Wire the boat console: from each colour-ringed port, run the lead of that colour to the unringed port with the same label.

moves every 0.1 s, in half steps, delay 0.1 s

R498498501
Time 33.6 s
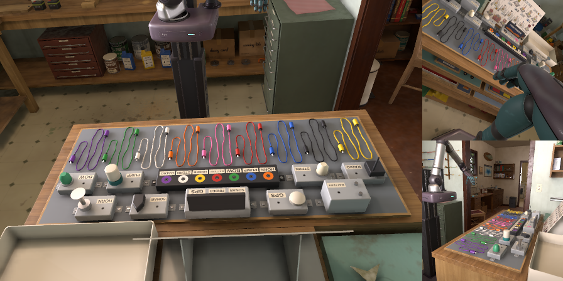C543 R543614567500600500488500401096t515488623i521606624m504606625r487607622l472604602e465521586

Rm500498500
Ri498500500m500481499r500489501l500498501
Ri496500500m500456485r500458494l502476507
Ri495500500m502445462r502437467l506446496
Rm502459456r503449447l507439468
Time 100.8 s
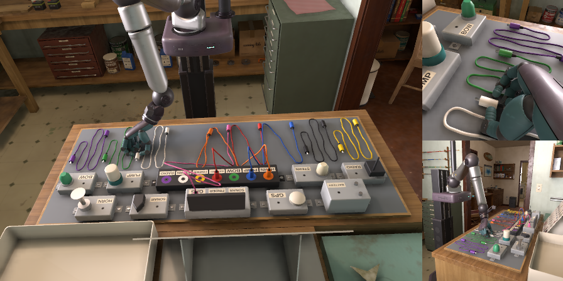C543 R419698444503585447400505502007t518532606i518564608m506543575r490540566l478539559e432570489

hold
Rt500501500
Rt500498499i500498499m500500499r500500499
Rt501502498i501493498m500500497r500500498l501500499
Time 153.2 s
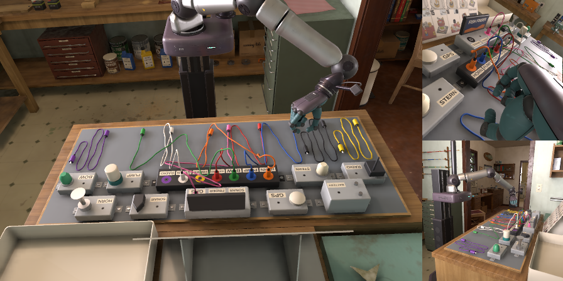C543 R562672436490595470404483477012t517528607i517566608m506544574r490540566l479539559e524585497

R552584552454556459500
R536592539463546468500
R522586526475530478500
R508566514
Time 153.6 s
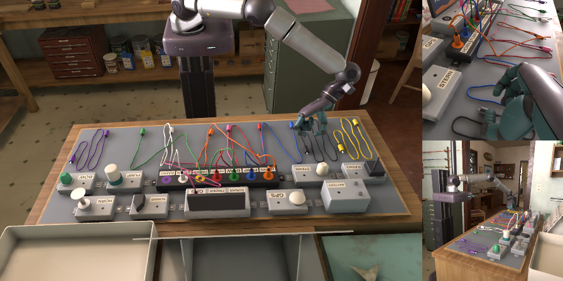C543 R571685443497586450400501508012t517528607i517566608m506544574r490540566l479539559e530595501

hold
hold
hold
hold
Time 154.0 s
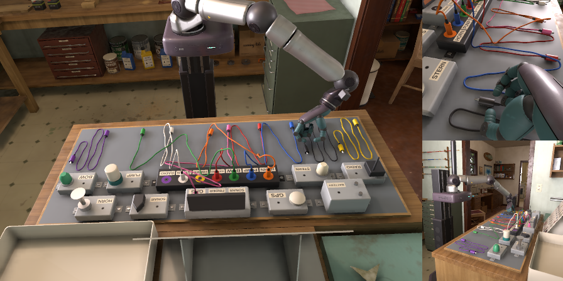C543 R571691444498585447401505511012t517528607i517566608m506544574r490540566l479539559e532602503

R488508497500492500500
R480518493500486500500
R477526492500486500500
R482530494
R490530498499496498500
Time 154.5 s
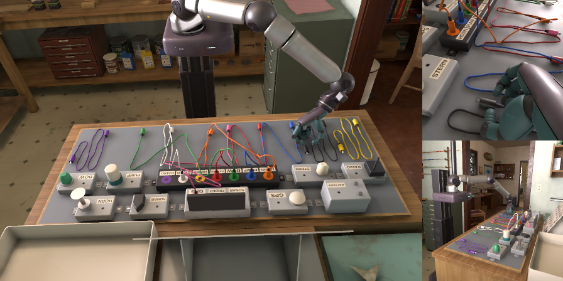C543 R569694443501585447400505506012t517528607i517566608m506544574r490540566l479539559e531601501

R496528500
hold
R497508503
hold
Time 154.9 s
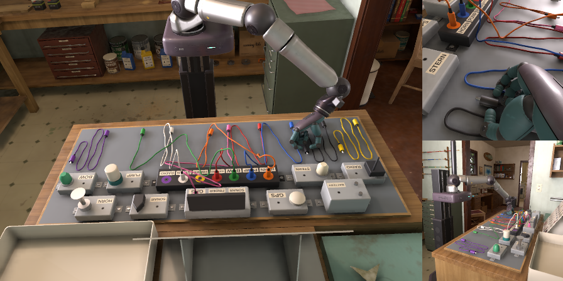C543 R569698442502585447400505504012t517528607i517566608m506544574r490540566l479539559e531603501

Rt501505500i501495500
hold
Rt500504500i501495500
Ri501494500
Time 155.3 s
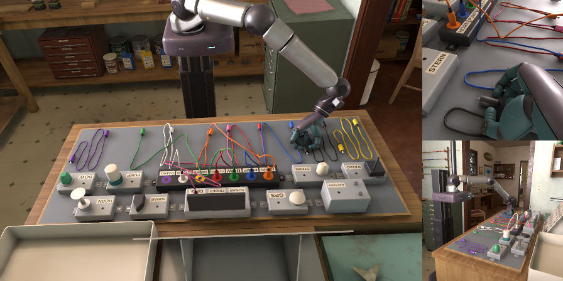C543 R568698442502585447400505504007t518532607i518563608m506544574r490540566l479539559e531603501

hold
Rt500498500
Rt501503498i501494497m500500499r500500499l500500499
Rt501509495i501490494m500500497r500500497l500500497
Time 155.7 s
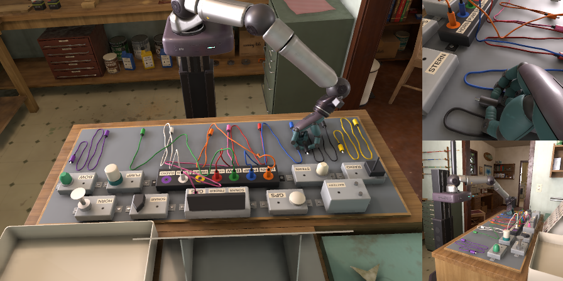C543 R568698442502585447400505505005t517532607i519559609m506544574r490540566l479539559e531603501

Rt501514493i502487492l501500497
Ri502487493m500500497r500500497
Rm500500497r500500497l501501498
Rt501513493m500500497l501501498
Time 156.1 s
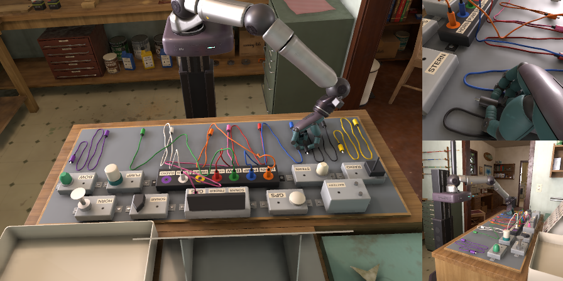C543 R568698442502585447400505504003t518533606i520558608m506544571r490540564l479539557e530603501

Rt502514493i498487492m500500497r500500497l500500498
Rm500500497r500500497l500500498
hold
R499502503i500486492m500500497r500501497l500501498
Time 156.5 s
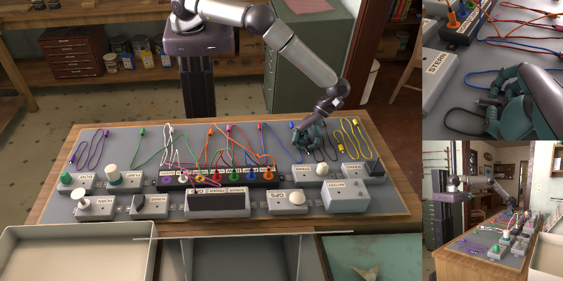C543 R568698442502585447400505504002t517534606i521558609m506544567r490540560l479540554e530603501

hold
hold
Rm500501498r500501498l500501499
R500498504
